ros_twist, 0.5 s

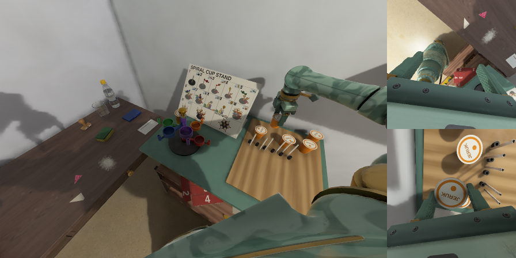R 403 -581 142, -6 -14 -99, -87 49 -1, 60. L 361 386 347, 0 0 -100, 89 -45 0, 110. Base. Camera 124 -28 578, 62 -24 -75, -36 -93 0

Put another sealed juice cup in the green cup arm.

right_twist: {linear: {x: 0.039, y: 0.248, z: 0.100}, angular: {x: 0.00, y: -0.01, z: -0.52}}
right_gripper: {position: 0.057}
left_twist: {linear: {x: 0.000, y: 0.000, z: 0.000}, angular: {x: 0.00, y: 0.00, z: 0.00}}
left_gripper: {position: 0.110}
cmd_vel: {linear: {x: 0.000, y: 0.000}, angular: {z: 0.000}}
